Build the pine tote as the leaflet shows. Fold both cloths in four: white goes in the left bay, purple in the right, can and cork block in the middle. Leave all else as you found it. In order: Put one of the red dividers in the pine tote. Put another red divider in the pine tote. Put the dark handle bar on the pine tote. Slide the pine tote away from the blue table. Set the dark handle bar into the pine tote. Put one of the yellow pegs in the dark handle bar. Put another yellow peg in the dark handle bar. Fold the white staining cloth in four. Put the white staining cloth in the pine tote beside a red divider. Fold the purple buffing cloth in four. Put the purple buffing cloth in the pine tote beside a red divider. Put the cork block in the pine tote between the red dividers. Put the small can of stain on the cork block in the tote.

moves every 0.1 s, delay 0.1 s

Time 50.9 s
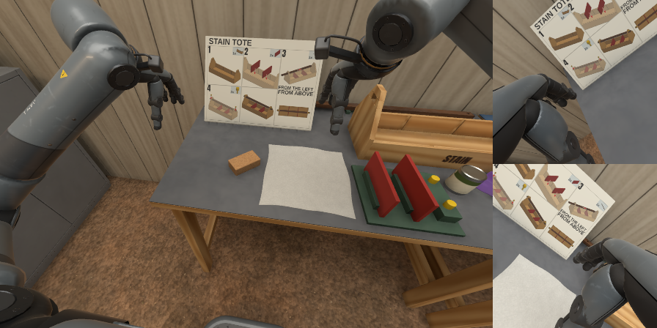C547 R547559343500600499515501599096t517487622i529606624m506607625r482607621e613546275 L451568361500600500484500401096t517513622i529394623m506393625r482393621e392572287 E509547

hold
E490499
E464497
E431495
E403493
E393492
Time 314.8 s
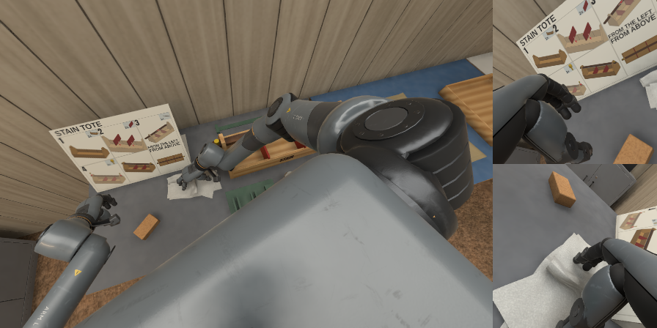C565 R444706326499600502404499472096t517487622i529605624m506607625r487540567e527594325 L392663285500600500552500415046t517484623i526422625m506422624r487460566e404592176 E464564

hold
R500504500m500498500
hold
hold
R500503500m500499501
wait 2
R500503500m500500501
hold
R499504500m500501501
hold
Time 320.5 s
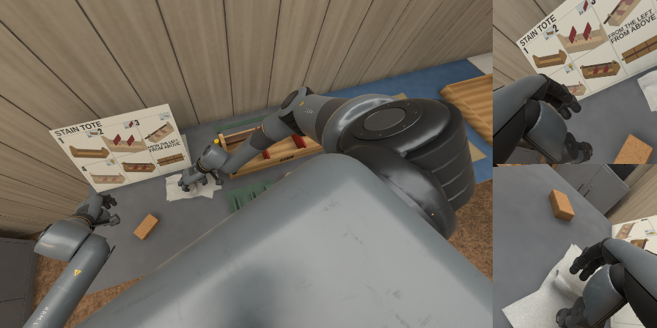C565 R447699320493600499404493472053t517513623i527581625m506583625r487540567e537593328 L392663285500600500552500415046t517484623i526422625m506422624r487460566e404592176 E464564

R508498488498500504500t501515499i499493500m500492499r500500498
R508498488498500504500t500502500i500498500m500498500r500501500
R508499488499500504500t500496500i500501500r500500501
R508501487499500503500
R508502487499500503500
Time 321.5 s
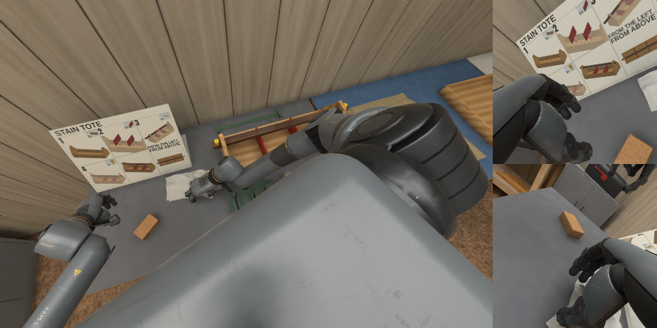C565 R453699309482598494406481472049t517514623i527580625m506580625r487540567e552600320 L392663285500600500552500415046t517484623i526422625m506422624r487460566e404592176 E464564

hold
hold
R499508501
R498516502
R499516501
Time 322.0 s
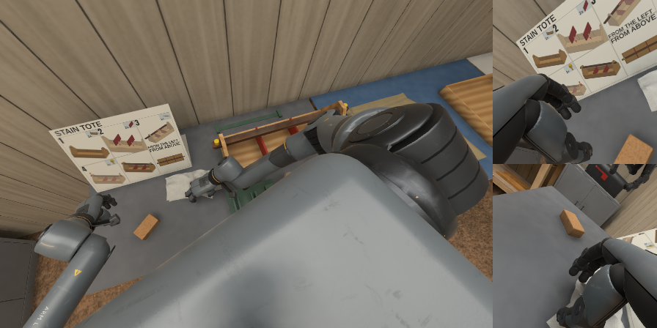C565 R453702309482598494406481472049t517514623i527580625m506580625r487540567e550602318 L392663285500600500552500415046t517484623i526422625m506422624r487460566e404592176 E464564

R501512501
R506506503
R512505506
R514505508
R515504508t499494501
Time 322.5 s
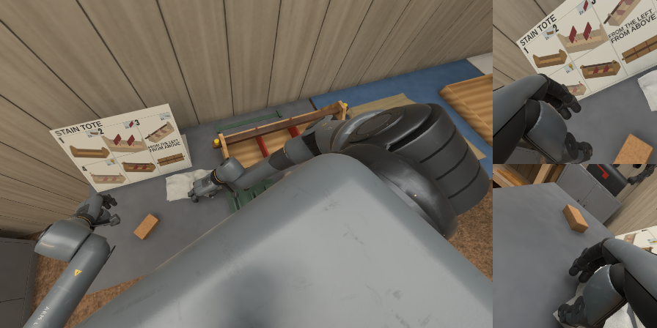C565 R456705311482598494406481472044t518520623i527580625m506580625r487540567e551603317 L392663285500600500552500415046t517484623i526422625m506422624r487460566e404592176 E464564

R516504509t499492501
R515504508t499490501
R515504508t499489501
R513504508t498488501
R509504506t498487501
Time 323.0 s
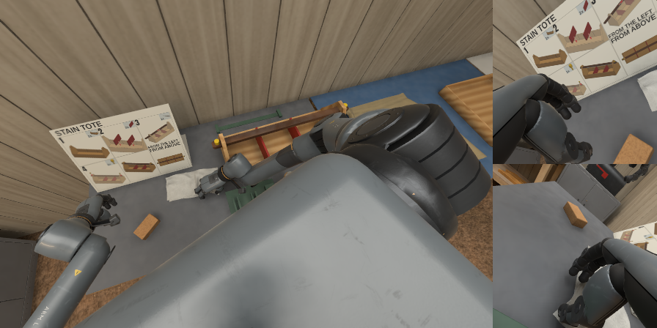C565 R462704315482598494406481472045t517518623i527580625m506580625r487540567e556601318 L392663285500600500552500415046t517484623i526422625m506422624r487460566e404592176 E464564

Rt498487501
R504505502
Rt499488500
R504505502
R503498503
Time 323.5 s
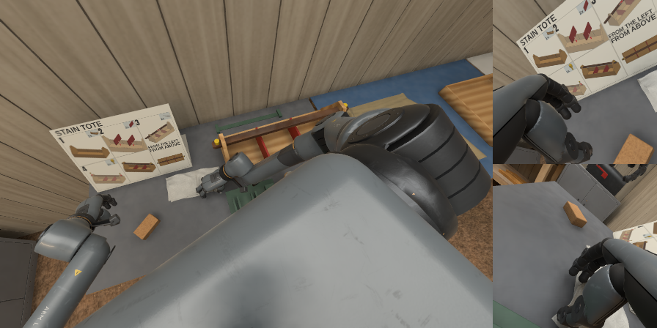C565 R462704315482598494406481472049t516514624i527580625m506580625r487540567e556601319 L392663285500600500552500415046t517484623i526422625m506422624r487460566e404592176 E464564

R500489504t499489499
R486485507501500498500t500492499 L501500501
R472488511502499495500t501516499i499493499m500493498r500500498 L500500500
R463491513502499493500t503534496i499486498m500486497r500500497
R461493515502499492500t504542491i499482496m500482495r500500497 L498501499
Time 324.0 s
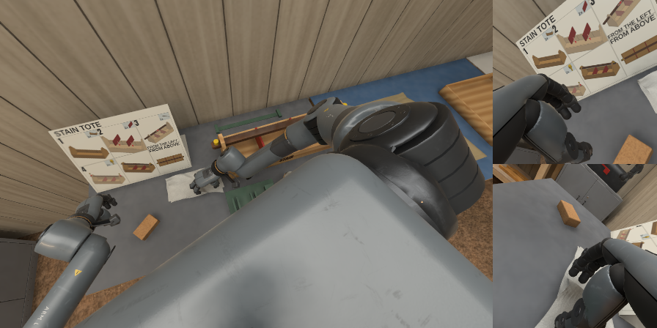C565 R453699319489599497405488471036t517520623i526572624m506573623r487540565e545594327 L392663285500600500552500415046t517484623i526422625m506422624r487460566e404592176 E464564

R461494515503499492500t500494501i501508501m500507502r500500502
R464494515503498492500
R476495511502499495500i501513502r500500502
hold
hold
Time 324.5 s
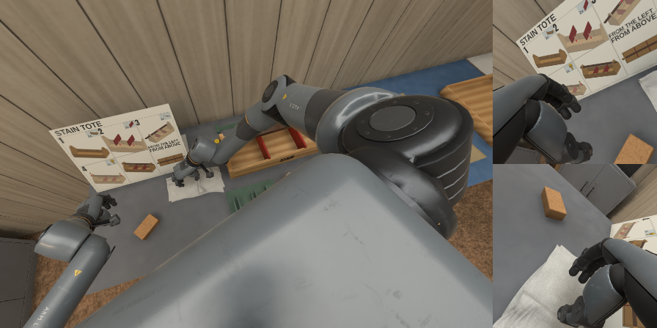C565 R440697325500600500405500469048t517515624i527580625m506579625r487540567e524586330 L393663285500600500552500415046t517484623i526422625m506422624r487460566e405592175 E464564

R502500500
L501500501
R505507502500502500500t500497500i500503500m500503500
R511515503499504500500
R511518503498503500500 L500500499
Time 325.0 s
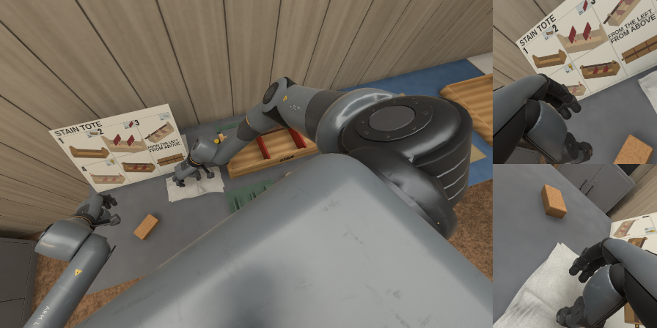C565 R442700326500600499404500472053t517512624i527582625m506582625r487540567e526589329 L393663285500600500552500415046t517484623i526422625m506422624r487460566e405592176 E464564

R508516502499502500500
R504514500
R502512499
R500507500
hold
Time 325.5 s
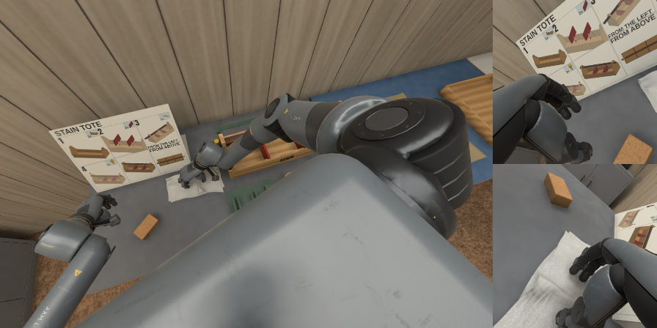C565 R443706327499600498404499474054t517511624i527582625m506581624r487540567e525594325 L392663285500600500552500415046t517484623i526422625m506422624r487460566e404592176 E464564

R501504500
Rm500502500
Rt500502499i500499500m500499500 L499500501
R502504500t500505499i500495500m500496500
R503505501t500505500
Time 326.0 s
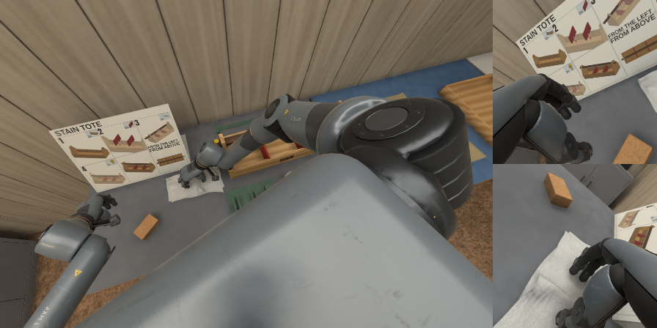C565 R443706327499600498404498474052t517512623i527581625m506580624r487540567e525594325 L392663285500600500552500415046t517484623i526422625m506422624r487460566e404592176 E464564

R505505501t500505500m500496500
R506504502t500505500i500495500m500496500
R507505502i500495500m500496500
R506505502t500504500m500496500
R506505502t500504500i500495500m500496500
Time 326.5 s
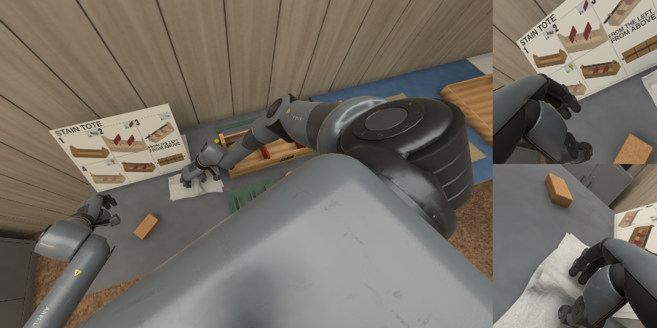C565 R445706327499600498404498474041t517519623i526578625m506575624r487540567e527594325 L392663285500600500552500415046t517484623i526422625m506422624r487460566e404592176 E464564

R506505501m500496500 L500500501
R506505501t500503500i500495500m500496500
R506505502500500499500t500503500i500495500m500496500
R507505502m500496501
R507505502t500503501i500495500m500496501
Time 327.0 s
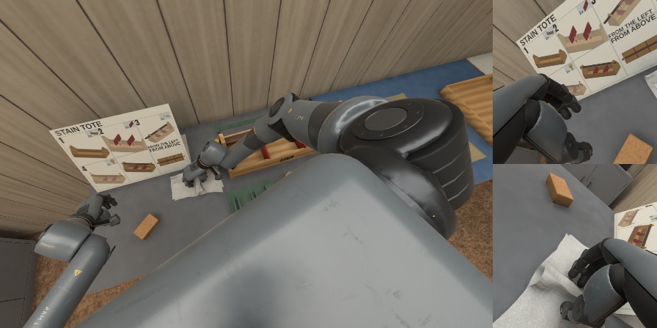C565 R446706328498600498403498474031t516524623i526574625m506569624r487540567e528594326 L392663285500600500552500415046t517484623i526422625m506422624r487460566e404592176 E464564

R506505502i500495500m500495500
R506505502t500502501i500495500m500495500
R506505501t500503500i499495500m500495500
R506504501t500503500i499495500m500495500
R506504501t500503500i499494500m500495500
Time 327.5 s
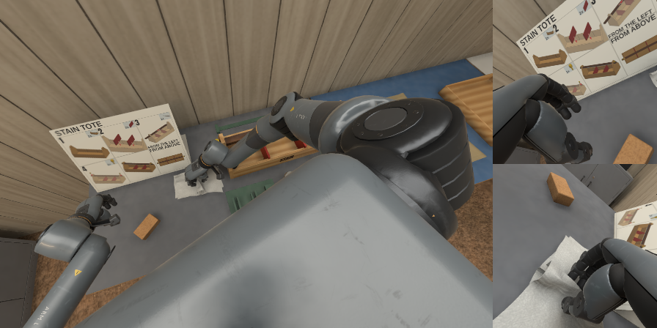C565 R448706328499600498403498474018t517530623i525568625m506562625r487540567e530594326 L392663285500600500552500415046t517484623i526422625m506422624r487460566e404592176 E464564

R506504501t500503500i499494500m500495500
R506504501t500503500i499494500m500495500
R506503502t500504500i499493499m500494499
Rt500504500i499493499m500494499
R504503501t500505500i499493499m500494499
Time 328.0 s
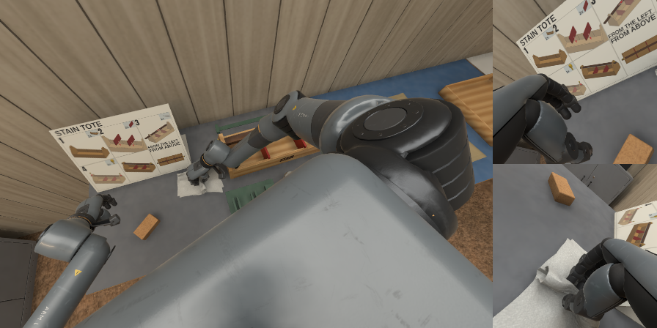C565 R449706328499600498403498474008t517534624i525560625m506556625r487540567e531594327 L392663285500600500552500415046t517484623i526422625m506422624r487460566e404592176 E464564

Rt500505500i499494500m500495500
R501502500t500505500i499494500m500495500
Rt499501500i499493500m500494500
Ri499492499m500494499
R502503500t500508498m500496498
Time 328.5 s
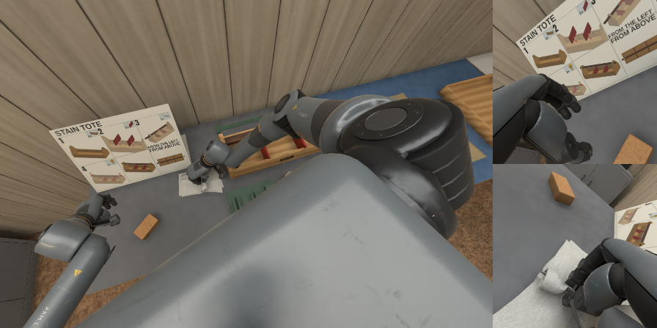C565 R449705328499600498403499474003t517533625i524554626m506551626r487540567e531593327 L392663285500600500552500415046t517484623i526422625m506422624r487460566e404592176 E464564

Rt502524492i499488495m500490494r500500498
Rt504538483i499482491m500484490r500500497
R502500500t506543478i498479489m500481488r500500497
R501497500r500500497
R500490500m500480487r500500497
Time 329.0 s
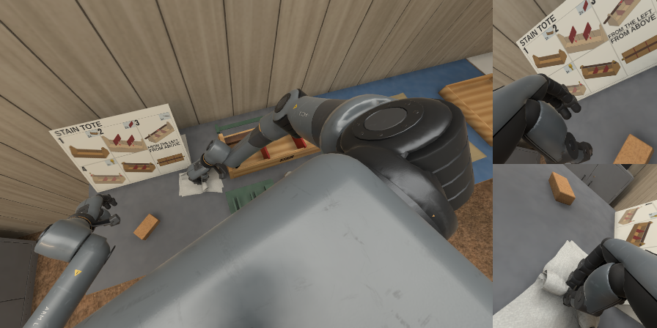C565 R450705328499600498403499474000t517536624i524553625m506551626r487540563e532593327 L392663285500600500552500415046t517484623i526422625m506422624r487460566e404592176 E464564

R500481500r500500497
R500476500r500500497
R500475500r500500497
R500481500
Rr500501498
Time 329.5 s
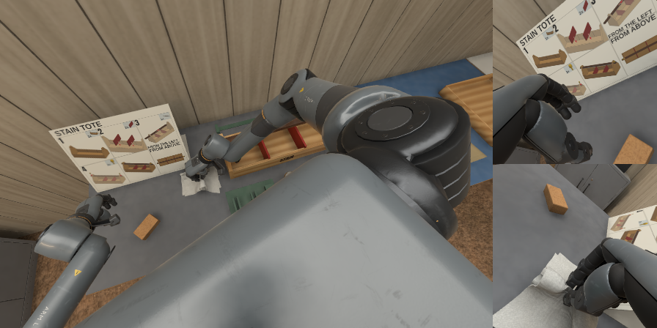C565 R450694328500600498403499474000t517536624i524553625m506551626r487540558e535583335 L392663285500600500552500415046t517484623i526422625m506422624r487460566e404592176 E464564

hold
Rr500501499
R500499500r500501499
R500487500500503500500r500502499 L506491502500499500500
R500468499500506500500 L514477505500497500500
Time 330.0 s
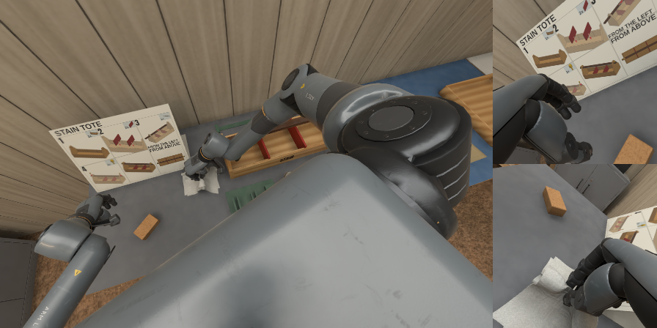C565 R450692328500600498403499475000t517536624i524553625m506551626r487542557e536581336 L394661285501600500553500415046t517484623i526422625m506422624r487460566e404592176 E464564

R503457498500509501500 L519467508500495500500
R508456497501512502500 L520465508500495501500
R515465495502514503500e534483506 L516474507500497501500
R521475493503516504500e541498497 L508488503
R525486491503516505500e548512487
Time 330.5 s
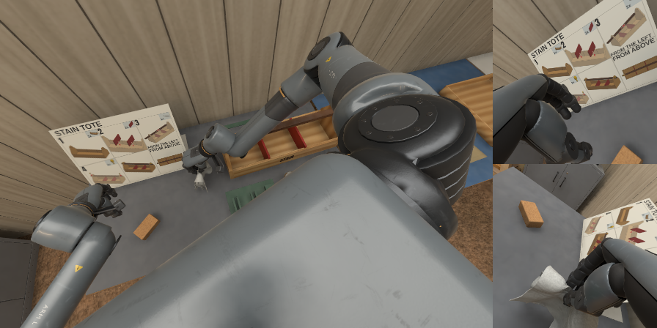C565 R456672326495600501400496498000t516536624i524553625m506551626r486543556e551570340 L401647288500600500558500418046t517484623i526422625m506422624r487460566e404594178 E464564

R527493491503516506500e548519480 L499500499
R528497491504517507500e545520476
R529499492504517507500e542518474
R530499493504516506500
R531499493504516506500
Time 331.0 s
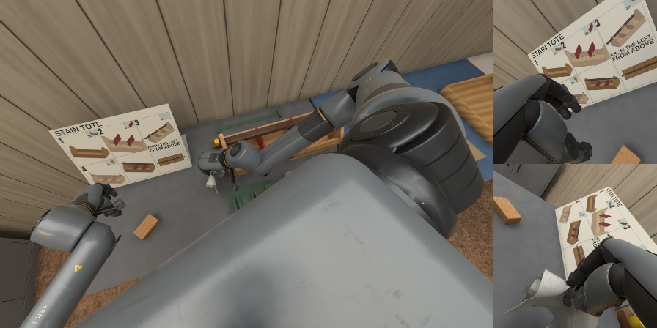C565 R470669322486598511405484528000t516536624i524553625m506552626r486543556e574579328 L401648288500600500558500418046t517484623i526422625m506422624r487460566e404594178 E464564

R530500494504517507500
R530501494504517506500
R529502495504516506500
R529502498505516506500
R529501500505517506500
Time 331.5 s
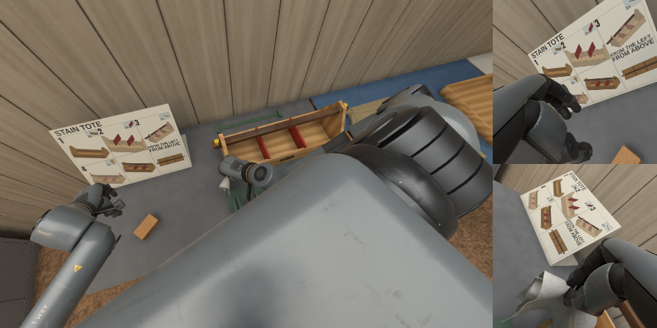C565 R486669321480595523421470554000t516536624i524553625m506552626r486543556e588582316 L401648288500600500558500418046t517484623i526422625m506422624r487460566e404594178 E464564

R527500502504517506500
R526501505504516506500e509502488
R526501508504516507500e507502490
R525501510504517507500
R524501512504517506500
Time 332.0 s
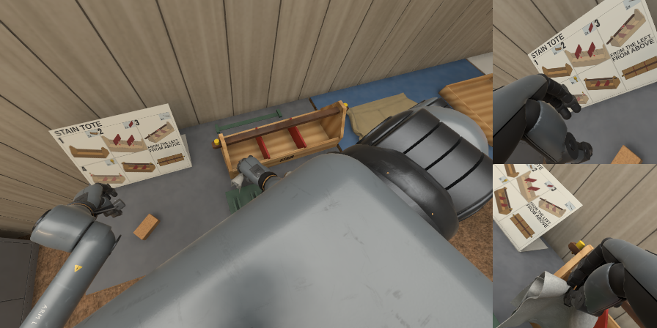C565 R500669325478591536446458573000t516536624i524553625m506552626r486543556e594583309 L401647288500600500558500418046t517484623i526422625m506422624r487460566e404594178 E464564

R524501513504516505500
R524500513505516506500
R517501510504512504500
R507501505502506502500
R501500501
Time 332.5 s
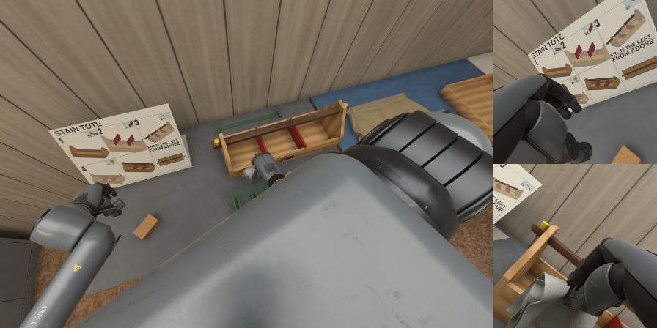C565 R510669331481586547467450580000t516536624i524553625m506552626r486543556e595585304 L401647288500600500558500418046t517484623i526422625m506422624r487460566e404594178 E464564

hold
hold
hold
hold
L501500501
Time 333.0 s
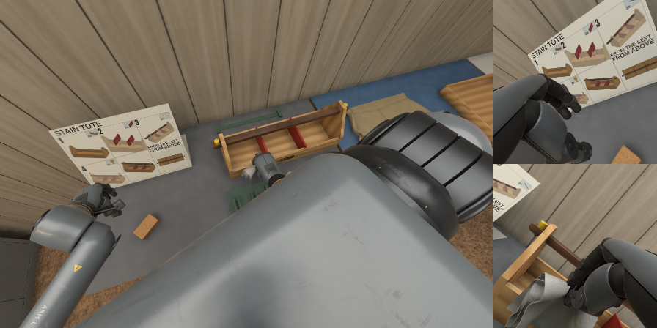C565 R510669331481586547467450580000t516536624i524553625m506552626r486543556e596585304 L401647288500600500558500418046t517484623i526422625m506422624r487460566e404594178 E464564

hold
L500500501
hold
hold
hold
R496510511503500501500
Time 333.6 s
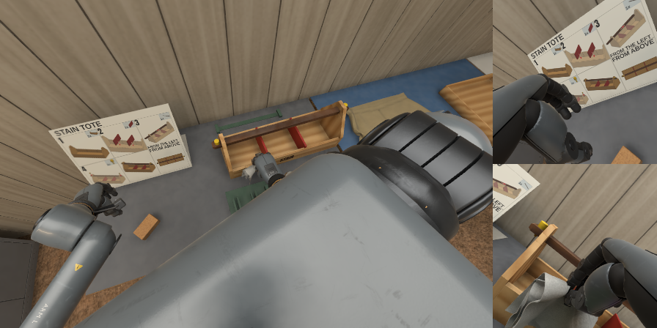C565 R510669331481586547467450580000t516536624i524553625m506552626r486543556e596585304 L401647289500600500558500418046t517484623i526422625m506422624r487460566e404594178 E464564

R492521523506500502500
R491524528507500503500e480519504
R491523528507500503500
R491523527506500503500
R491522526504500502500
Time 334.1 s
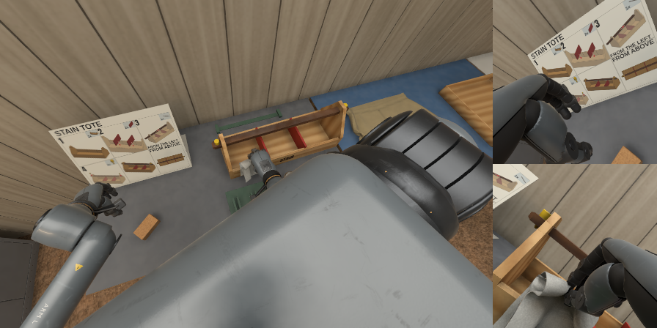C565 R505681345477579557470439573000t516536624i524553625m506552626r486543556e586595305 L401648289500600500558500418046t517484623i526422625m506422624r487460566e405594178 E464564

R492520525502500501500
R492518525
R492517524500500500500
R492517523
R493516522
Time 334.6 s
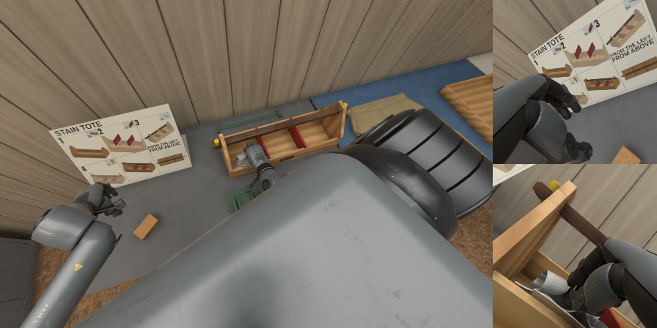C565 R501691359476578558471437572000t516536624i524553625m506552626r486543556e575601307 L401648289500600500558500418046t517484623i526422625m506422624r487460566e404594178 E464564

R493515522
R493514521
R493512520499500499500
R494512517496500498500
R495512515494500498500
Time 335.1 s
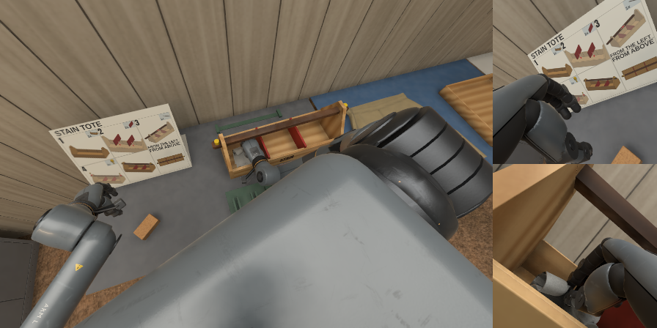C565 R497699370477579556470439574000t516536624i524553625m506552626r486543556e565605309 L401648289500600500558500418046t517484623i526422625m506422624r487460566e405594178 E464564

R498507509
R500502502498500499500
hold
hold
R500500500
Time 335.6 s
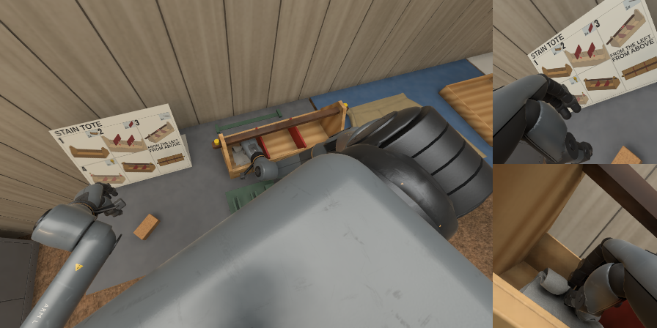C565 R496701372478582553469443576000t516536624i524553625m506552626r486543556e564605310 L401648289500600500558500418046t517484623i526422625m506422624r487460566e404594178 E464564

hold
Rt506537481i498482491m500482488r500500501
Rt503520491i500494496m500495494r500498504
Rt502499498i501511500m500509498r500497509
Rt501491500i501512500m500513499r500499507
Rt501488500i501512499m500513500r500500506
Rt500491501i501506500m500508501r500500503
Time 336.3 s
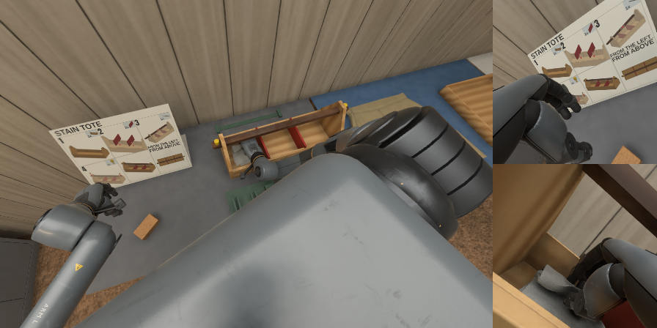C565 R496701372478582553469443576018t517530623i525565625m506565624r487541565e563605310 L401648289500600500558500418046t517484623i526422625m506422624r487460566e404594178 E464564

Rt500497500i500502500m500502500
Ri500499500m500499500
Ri500499500
R500499500
R501498498501500501500t500503500i500499500m500499500
R502495495503500501500t500509498i500496499m500496499r500500497
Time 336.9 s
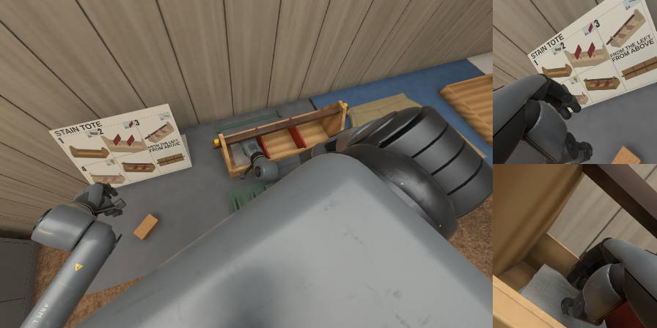C565 R497700371478582553469442576022t517528623i525566624m506566624r487540567e564605310 L401648289500600500558500418046t517484623i526422625m506422624r487460566e404594178 E464564

R503492490504500501500t500499500i500500501m500500501r500499500
R505488484504500502500i500501501m500501501r500500501
R508485478504500502500i500502500e517494498
R509482473t500498501m500501500
R510480471
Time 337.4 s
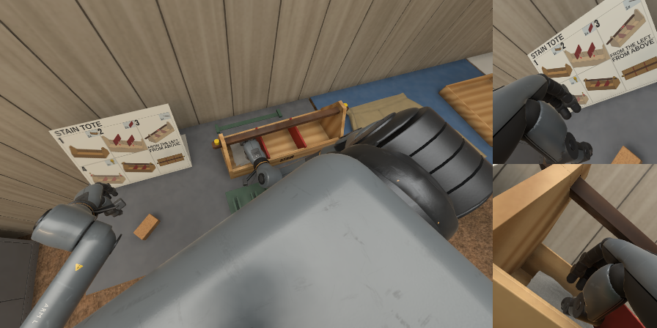C565 R500693362476578558471437572022t517527623i525566624m506566625r487540567e572602308 L401648289500600500558500418046t517484623i526422625m506422624r487460566e404594178 E464564

R511477469
R511475467499500500500
R511474465498500499500
R511473465496500498500
R512471465493501497500e526477498
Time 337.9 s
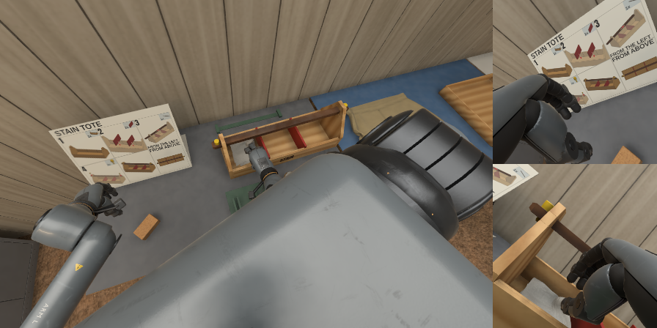C565 R506680344477580555470440574022t517527624i525566624m506566625r487540567e587594305 L401648289500600500558500418046t517484623i526422625m506422624r487460566e404594178 E464564

R512469467490501496500
R513471470488500495500
R513474477486499494500
R513479485484499493500
R512482491483499493500
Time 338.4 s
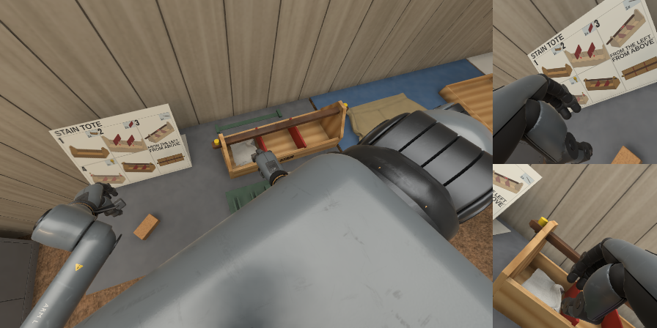C565 R513666329486593534464463586022t517527624i525566624m506566625r487540567e599577306 L401648289500600500558500418046t517484623i526422625m506422624r487460566e404594178 E464564

R512483493483500493500
R509487494486500494500
R504494497
hold
hold
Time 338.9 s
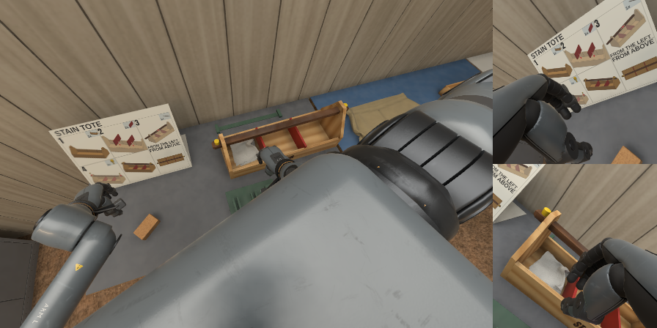C565 R517660325493598516461483591022t517527624i525566624m506566625r487540567e602566309 L401648289500600500558500418046t517484623i526422625m506422624r487460566e405594178 E464564

B500500498
R500500500 B500500492
B500500483
B500500473
R501500500 L501499501 B500500465
B500500458
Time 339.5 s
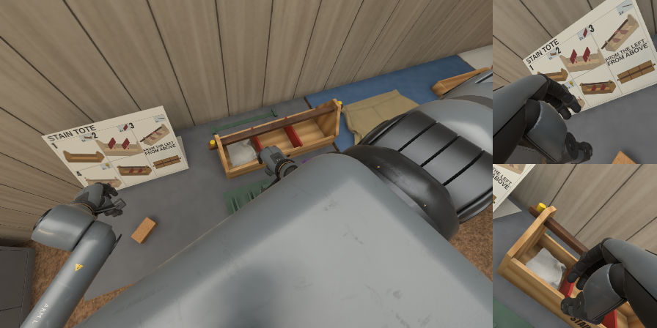C565 R517660325493598516462482591022t517527624i525566624m506566625r487540567e604566308 L402648289500600500558500418046t517484623i526422625m506422624r487460566e404594180 E464564

R501500500 B500500451
R501500500 B500500444
B500500438
B500500433
L501500501 B500500428
